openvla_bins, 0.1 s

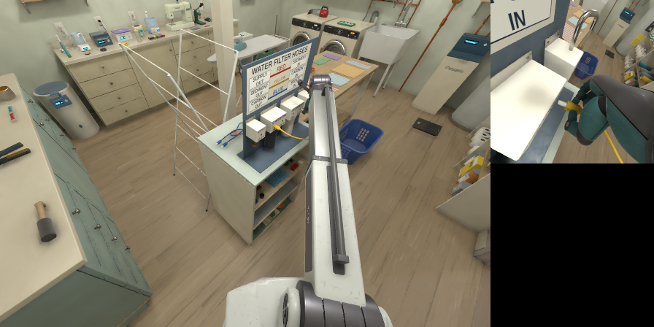R 317 -265 1012, -30 60 74, 70 -39 60, 0, tips 15 37 104, 19 60 105, 7 33 70, -8 29 64, -17 31 56. Base. Head 0 49. Camera 1682, 0 -66 -75

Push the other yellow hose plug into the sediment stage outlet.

130 130 127 128 128 128 0 128 128 128 128 128 128 128 128 128 128 128 128 128 128 128 128 128 128 128 128
